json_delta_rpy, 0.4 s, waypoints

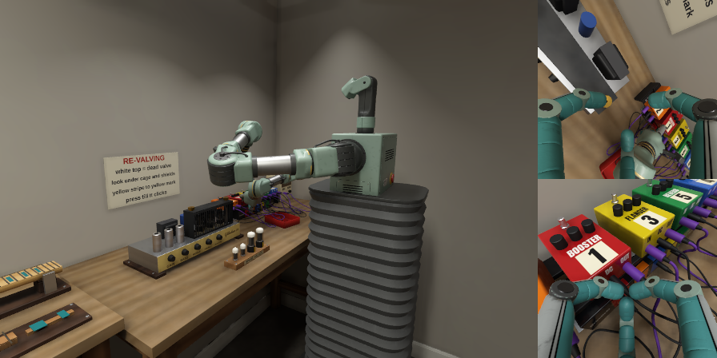R 647 -99 79, 62 -57 -53, -78 -42 -47, 8, tips 0 -13 132, 11 5 132, -10 5 132. L 548 204 278, 58 -1 -82, 82 -2 58, 56, tips 0 36 138, 31 -18 139, -31 -18 139. Base. Camera -266 1106 482, 54 -82 -17, -84 -55 1

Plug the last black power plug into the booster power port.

{"right": {"position": {"x": -10.9, "y": -0.4, "z": 4.2}, "grip": 0.13, "thumb": {"thumb_x": 0.0, "thumb_y": -2.8, "thumb_z": 0.9}, "index": {"index_x": 3.3, "index_y": 3.2, "index_z": 1.0}, "middle": {"middle_x": -5.5, "middle_y": 5.0, "middle_z": 0.0}}, "left": {"position": {"x": -48.1, "y": 0.3, "z": 23.5}, "rotation": {"roll": 0.0, "pitch": 0.2, "yaw": 0.0}, "grip": 0.42, "thumb": {"thumb_x": 0.0, "thumb_y": 0.9, "thumb_z": 0.6}, "index": {"index_x": 1.3, "index_y": -0.6, "index_z": 0.5}, "middle": {"middle_x": -1.3, "middle_y": -0.6, "middle_z": 0.6}}, "base": {"forward": -0.1, "left": 0.0, "turn_left": 0.0}}
